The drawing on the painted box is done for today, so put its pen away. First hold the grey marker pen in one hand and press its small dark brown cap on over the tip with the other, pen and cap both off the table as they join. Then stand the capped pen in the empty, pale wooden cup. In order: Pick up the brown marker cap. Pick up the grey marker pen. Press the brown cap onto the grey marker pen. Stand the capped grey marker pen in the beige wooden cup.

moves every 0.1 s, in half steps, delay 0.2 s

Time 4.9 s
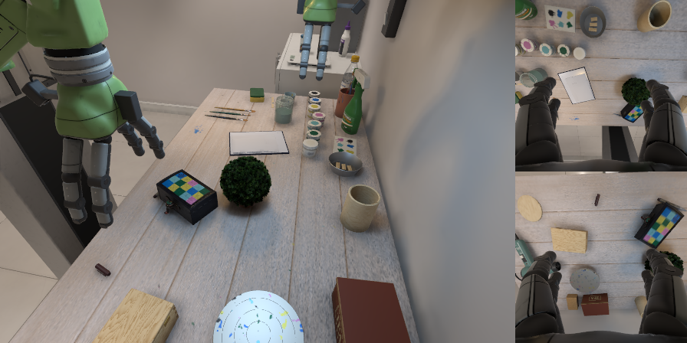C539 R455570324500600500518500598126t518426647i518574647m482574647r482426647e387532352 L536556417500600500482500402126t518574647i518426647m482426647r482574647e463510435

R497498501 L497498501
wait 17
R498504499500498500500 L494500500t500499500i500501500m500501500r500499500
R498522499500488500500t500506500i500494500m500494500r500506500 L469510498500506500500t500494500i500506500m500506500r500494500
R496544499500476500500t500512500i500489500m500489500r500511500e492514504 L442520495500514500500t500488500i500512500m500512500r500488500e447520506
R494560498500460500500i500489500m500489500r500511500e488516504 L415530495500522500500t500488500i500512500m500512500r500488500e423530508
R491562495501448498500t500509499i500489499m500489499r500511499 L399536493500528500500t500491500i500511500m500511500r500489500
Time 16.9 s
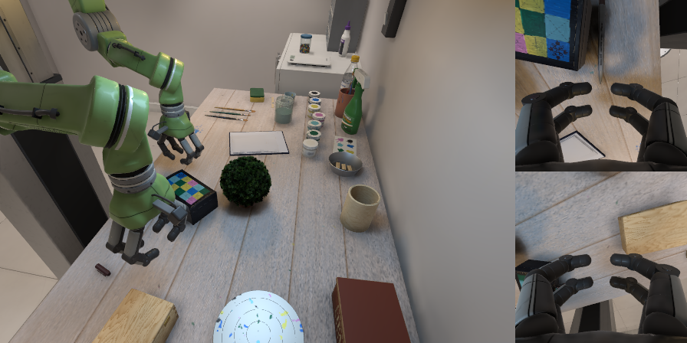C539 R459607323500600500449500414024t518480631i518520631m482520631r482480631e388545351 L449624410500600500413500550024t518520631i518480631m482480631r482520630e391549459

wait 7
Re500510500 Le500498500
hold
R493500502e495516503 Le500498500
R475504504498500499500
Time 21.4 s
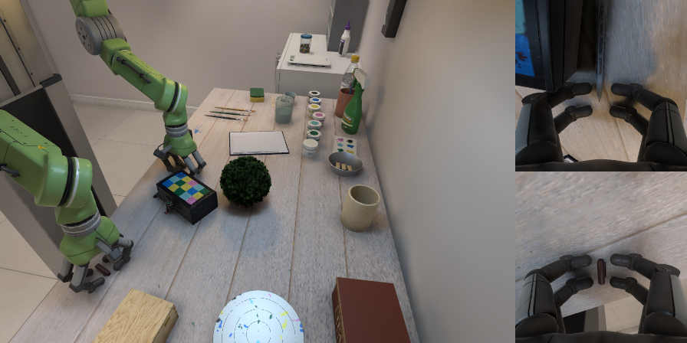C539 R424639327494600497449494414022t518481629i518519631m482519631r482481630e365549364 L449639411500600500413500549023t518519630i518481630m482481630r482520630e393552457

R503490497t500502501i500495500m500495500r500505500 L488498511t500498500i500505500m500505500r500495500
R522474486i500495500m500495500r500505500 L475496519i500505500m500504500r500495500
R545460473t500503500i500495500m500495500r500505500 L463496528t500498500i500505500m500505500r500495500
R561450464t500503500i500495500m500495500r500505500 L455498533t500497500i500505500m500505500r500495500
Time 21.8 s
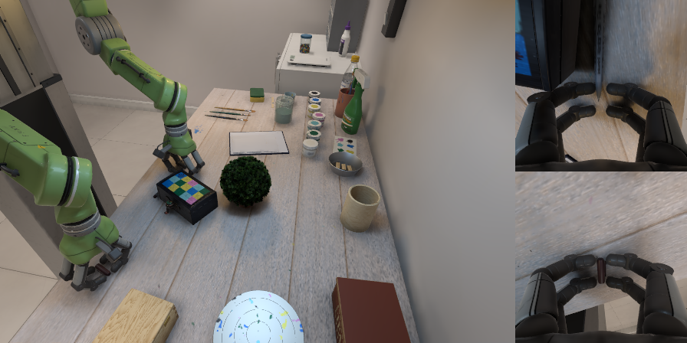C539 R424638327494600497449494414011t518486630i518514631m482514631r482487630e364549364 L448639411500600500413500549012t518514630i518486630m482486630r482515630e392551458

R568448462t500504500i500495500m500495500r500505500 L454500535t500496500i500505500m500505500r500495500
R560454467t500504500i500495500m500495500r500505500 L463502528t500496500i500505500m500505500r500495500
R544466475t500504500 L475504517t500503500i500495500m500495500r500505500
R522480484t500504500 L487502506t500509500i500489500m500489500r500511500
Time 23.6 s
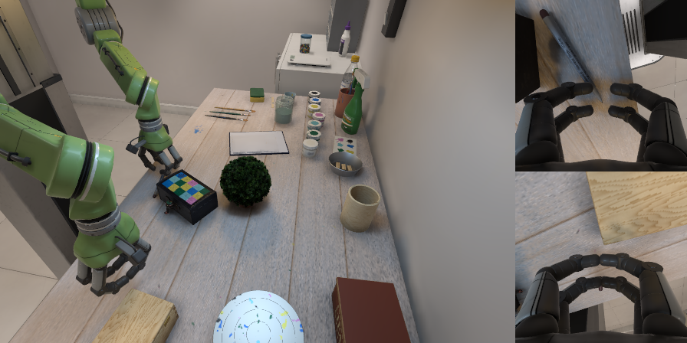C539 R441625317493600496449494414000t518492630i518505631m482506631r482494631e378550356 L431636410501600500413500549021t518519631i518482631m482482631r482519630e389548469

Rr500503498 L477498461
L486500478
hold
hold
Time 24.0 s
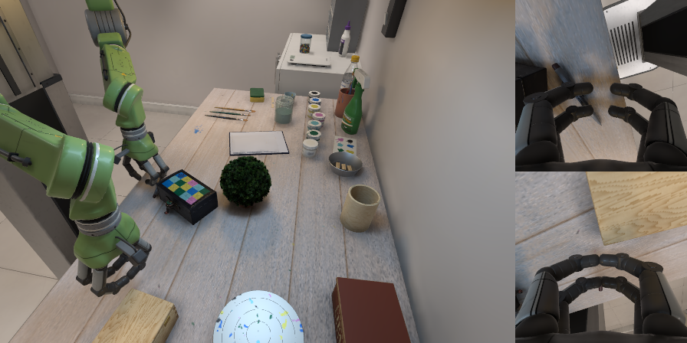C539 R441625317493600497449494414000t518492630i518505631m482506631r482494631e378550356 L425635399500600500413500549021t518519631i518482631m482482631r482519630e395549466

Rm500497498
Rr500502498
hold
Rm500498498
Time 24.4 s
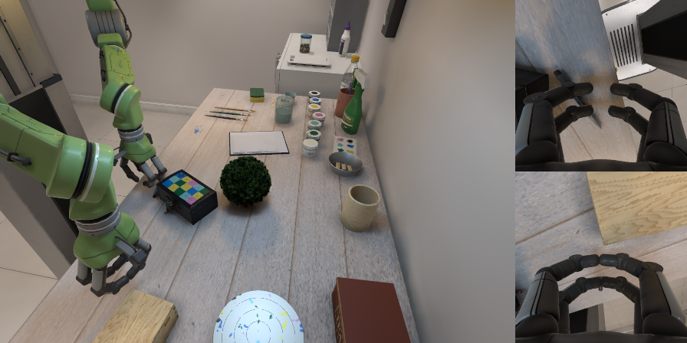C539 R441625317493600497449494414000t518492630i518505631m482506631r482494631e378550356 L424635398500600500413500549021t518519631i518482631m482482631r482519630e395549465

L501500503
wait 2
Rt500501499i500498498
hold
R495502503t500500499i500500499m500499499r500501499 L500496506500498500500t500501500i500498500m500498500r500501500
R485506508t500495500i500506500m500506500r500494500 L504488518500494500500
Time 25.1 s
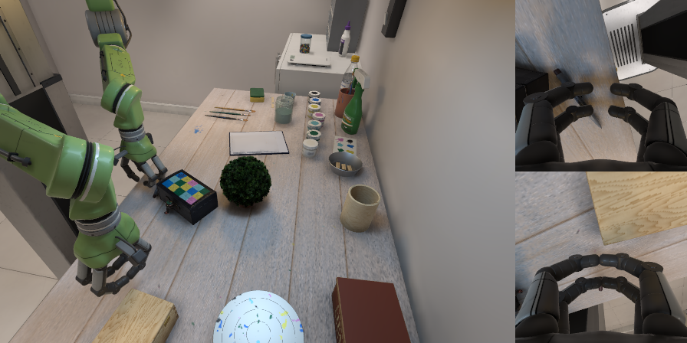C539 R441625317493600497449494414000t518492630i518505630m482506630r482493630e378550356 L425635398500600500413500549021t518519631i518482631m482482631r482519630e395549465

R477510513t500489502i500514500m500514500r500486500 L509482528500486500500m500499500
R473512516t500488502i500515501m500516501r500485501 L514482528500478500500
R473514518t500492501m500511501 L513488525500472500500
R473516516m500505500 L514492522501472498500
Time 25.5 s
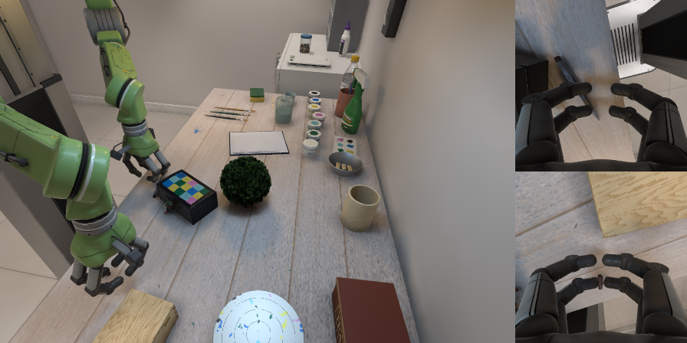C539 R438626319493600497449494414012t518485631i518512630m482514630r482486630e376550357 L426633402500600500410500543024t518520630i518480631m482480631r482519631e393548467

R473518516i500502500r500499500 L515494518501472498500
R474518514 L515496513500472500500
R474520514m500499500r500501500 L513500513500470500500
R477520513 L511504512500470500500
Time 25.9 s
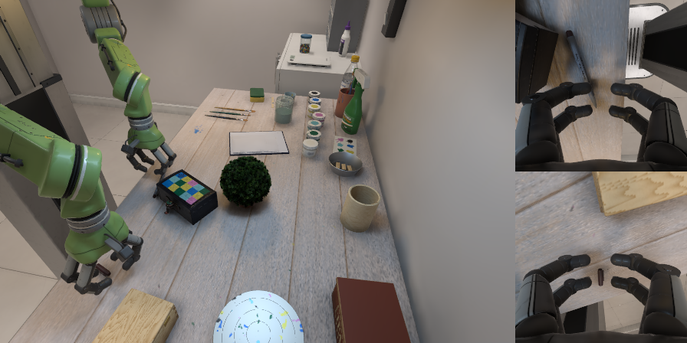C539 R432630322493600496449494414026t518479631i518520631m482522631r482478631e371549360 L429631406500600500403500524024t518520631i518480631m482480631r482519631e390547469

R477522513t500501500r500501500 L511508510501472498500
R478522514i500499500m500499500r500501500 L514516509500476500500
R479524512r500501500 L513524506500484500500
R482524511 L509532505
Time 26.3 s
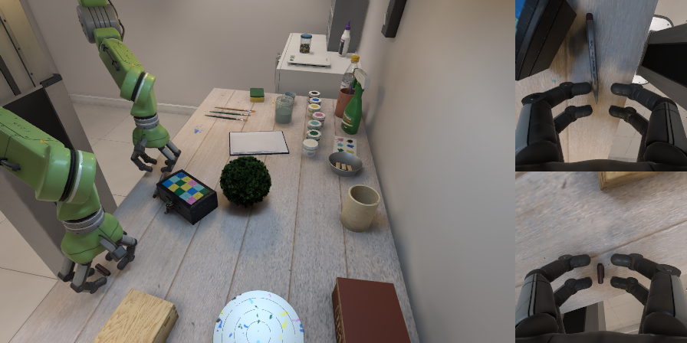C539 R427634325493600497449494414025t518480631i518521631m482521631r482479631e368549362 L432632408500600500400500504024t518520631i518480631m482480631r482519631e389547468

R485522508 L504532501501498498500
R489516507 L501524503
R494510504 L500514500
R495508503
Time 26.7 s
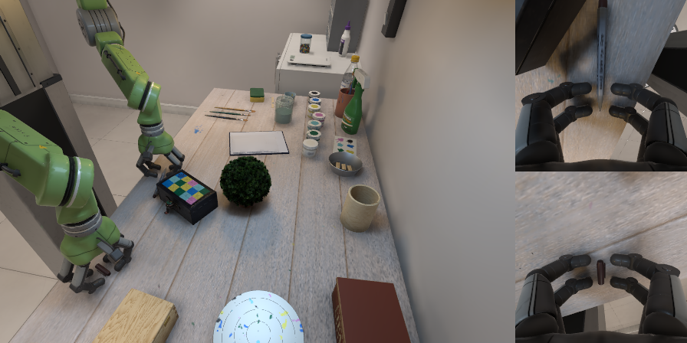C539 R424639327493600497449494414023t518480630i518520631m482520630r482480630e365549363 L433639409500600500400500499024t518520631i518480631m482480631r482519631e389548466

hold
Lr500501501
Rt500498502 Li500500501m500499501
Rt500502501i500495500m500495500r500505500 Lt500495501i500504501m500504501r500496501
Rt500503501
Ri500495500m500495500 L497506501i500505500m500504500
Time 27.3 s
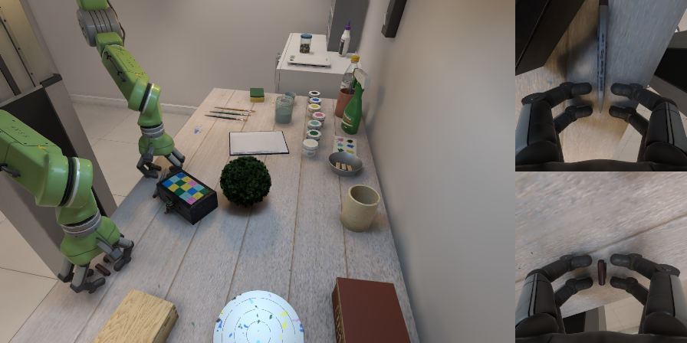C539 R424639327494600496449494414022t518481629i518520631m482520630r482480630e365549363 L433639409500600500400500499024t518520630i518480630m482481630r482519630e390549466

Rt500502501i500495500m500495500r500504500 Lt500497500i500505500m500505500r500495500
Rt500502501i500495500m500495500r500504500 Li500505500m500505500r500495500
Ri500495500m500495500r500504500 Lt500498500i500505500
Rt500502502i500495500m500495500r500504501 Lt500498501i500504501m500504501r500496501
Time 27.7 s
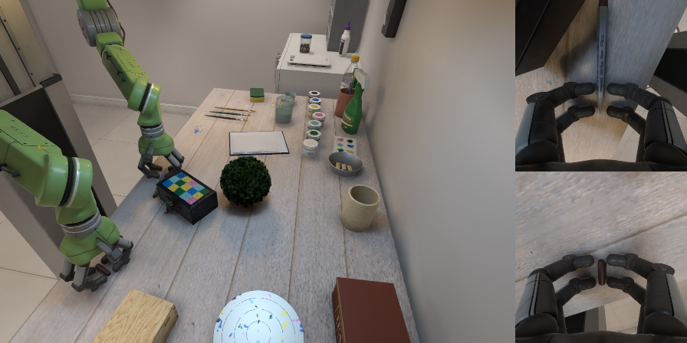C539 R424639327494600496449494414014t518484629i518514630m482515631r482485630e365549364 L433639409500600499400500499014t518514630i518485630m482485630r482515630e390549466

Rt500503502i500495501m500499500r500501501 Lt500497501i500504501m500504501r500496501
Rr500499501 Lt500502501i500499501m500504501r500496501
Rt500501500i500497498m500495497r500504498 Li500499500m500505500r500495500
Rt500504497i500491494m500489493r500510494 Lm500505500r500495500
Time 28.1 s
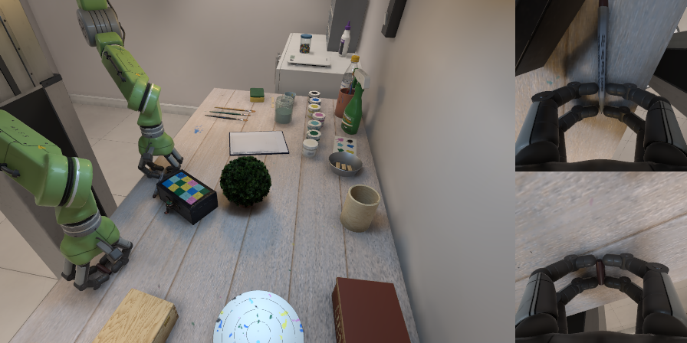C539 R424639327494600496449494414007t518486629i518510630m482511631r482488630e365549364 L433639409500600499400500499008t518513630i518489630m482489630r482511630e390549466

Rt500508495i500486490m500484490r500516490 Lt500497499i500504499m500503499r500498499
Rt500508495i500486490m500483489r500516490 Lt500495498i500506497m500504497r500496497
Rt500507497r500514493
Ri500487492r500514492 Lt500497499i500505498r500496498
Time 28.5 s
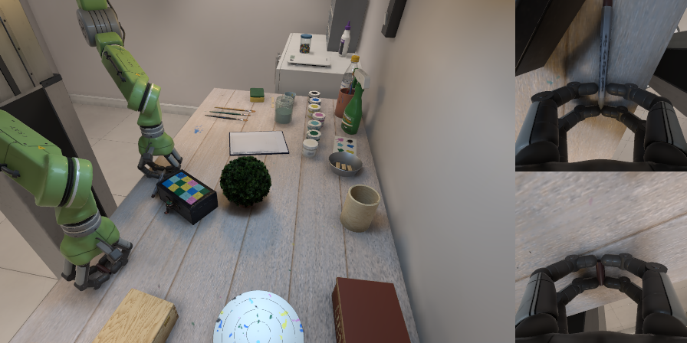C539 R424639327494600496449494414004t518488628i518508629m482511630r482490629e365549364 L433639409500600500400500499009t518514630i518489630m482492630r482508630e390549466

Ri500487493
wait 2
R500496500 L499500508500504500500
R505488497 L501498515502510501500
R518478491t500505497i500490494m500486491r500512494 L504496527502520501500
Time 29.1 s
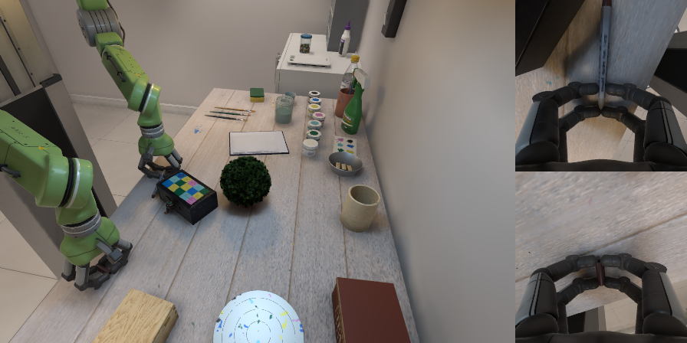C539 R424639327494600496449494414003t519489628i518507629m482510630r482490629e365549363 L433639409500600499400500499007t518512630i518490630m482493629r482508629e390549466

R532470481t500504498i500492496m500488493r500510496 L504496533500528500500
R545464473 L504498539500532500500
R553458467 L506500540500534500500m500503499
R555458468 L505500535500534500500
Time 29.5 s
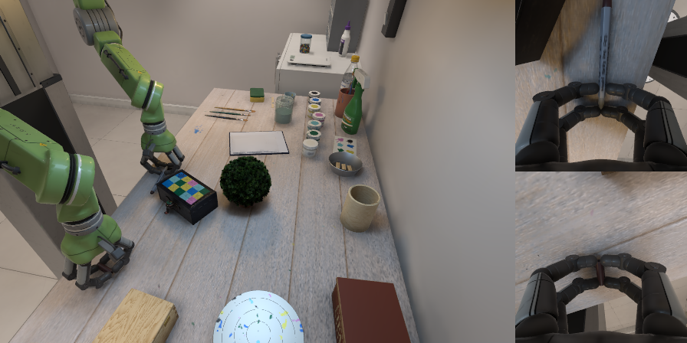C539 R426636326494600497449494414003t519488629i518507629m482510631r482490629e367549362 L434639413500600500400500508007t518512630i518490630m482493629r482508630e387548467

R552460471 L503502528501532498500
R537470479 L502502518501524498500t500497498
R522480486 L501504511501516498500t500498499i500504498m500503499r500497499
R511490493 L500502506500508500500t500499500i500501500m500501500r500499500
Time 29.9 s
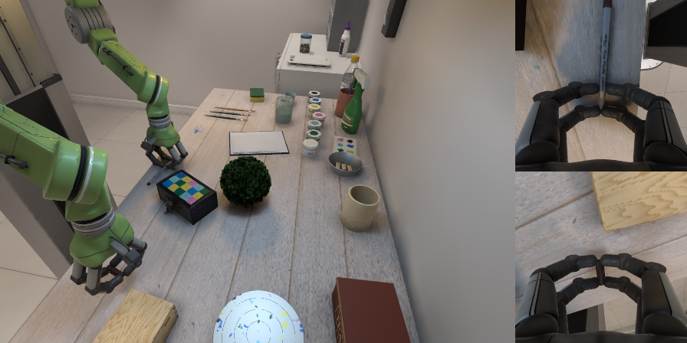C539 R438627319494600496449494414003t519488629i518507629m482510631r482490630e376550358 L435639421500600499406500534006t518512630i518490630m482493630r482508630e381547468

L499502504502504501500t500501500i500499500m500499500r500501500
Lt500502500i500498500r500502500
Lt500503500i500498500m500498500r500503500
Lt500503500i500497500m500497500r500503500
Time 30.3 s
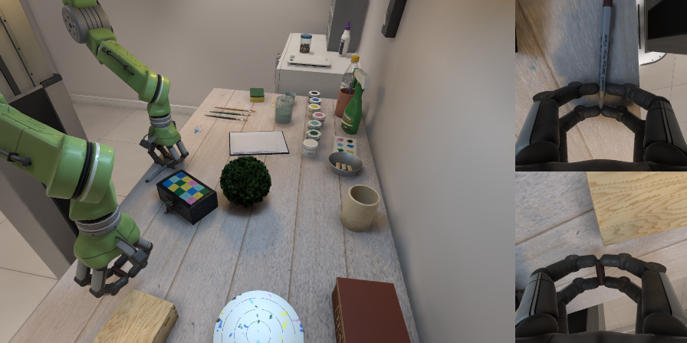C539 R441624317493600497449494414003t519488629i518507629m482510631r482490630e379550356 L435639422500600499409500542007t518512630i518490630m482492630r482508630e380547468

Lt500506501i500494500m500492500r500508500
Lt500507501i500492500m500491500r500508500
Lt500507502i500494501r500507501
Lt500505501i500497501m500496501
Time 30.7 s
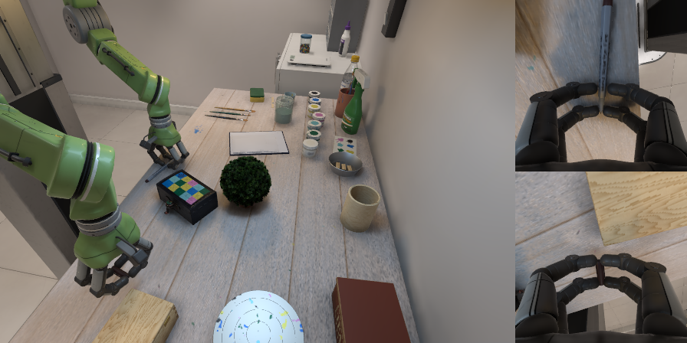C539 R441625317493600497449494414003t519488629i518507629m482510631r482490630e379550356 L435639422500600500409500542013t518516630i518487630m482489630r482511630e381547468

L497498497
L488490479
L481480458
L472480438t500497500
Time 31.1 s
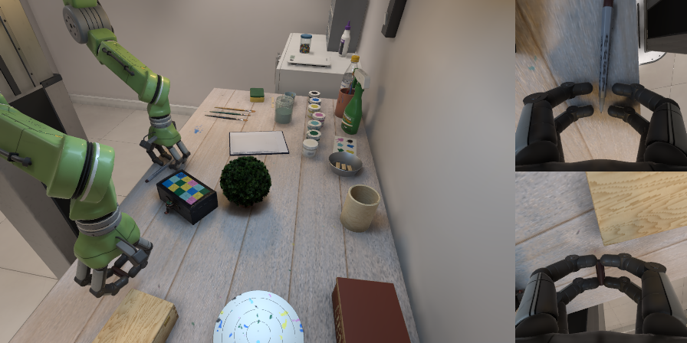C539 R441625317493600497449494414003t519488629i518507629m482510631r482490630e379550356 L435639422500600500409500542025t518522631i518481631m482482630r482518631e381547468

L467488430t500496500
Ri500493496m500487491r500509495 L471494435
L477496450
L486498472
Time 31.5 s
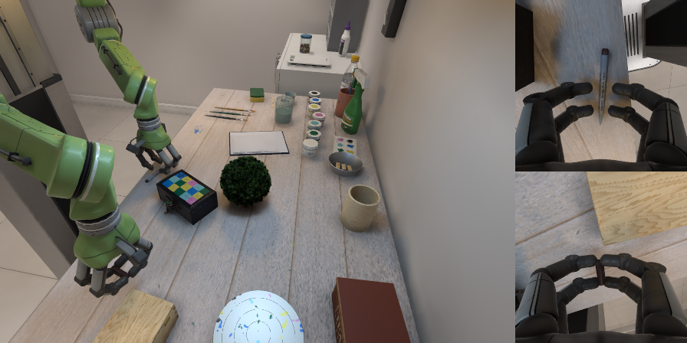C539 R441625317493600496449494414003t519488629i518507629m482510631r482490630e379550356 L430636411501600500409500542024t518520631i518481631m482482631r482518631e388547470

R497500501
hold
hold
L495512503498502499500t500501500i500499500m500498500r500502500
